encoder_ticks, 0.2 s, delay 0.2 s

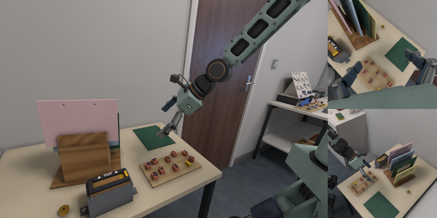R joints 5 17 -8 129 16 -5 142, 553 -137 181, 61 -20 -77, 6 -95 30, 138. Torso joints 334. Base. Camera 480 392 433, 12 -93 -35, -99 -15 7
2109,2237,1954,3515,2234,1988,3659,138,334,0,0,2048

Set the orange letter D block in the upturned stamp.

2287,2260,2094,3512,2168,2098,3617,138,334,0,0,2048
